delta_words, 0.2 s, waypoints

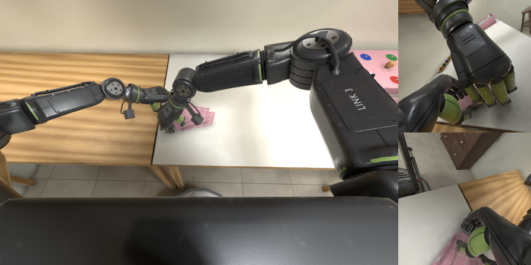R -87 541 312, 18 96 20, -89 24 -39, 28, tips 15 25 124, 21 69 125, 4 69 125, -13 69 122, -27 71 109. L -125 541 389, 24 97 4, -88 23 -40, 28, tips 15 -25 124, 21 -68 125, 4 -68 125, -13 -69 122, -28 -71 109. Base. Head 0 62. Camera 568, 0 88 47, 100 0 0

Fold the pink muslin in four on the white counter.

R left 3 up 3 tipaway 0 open 1t500499501i500500501m500500500r500500500l499499500 L up 3 tipaway 0t500500500i500500500m500500500r500500500l500500500 B500500500
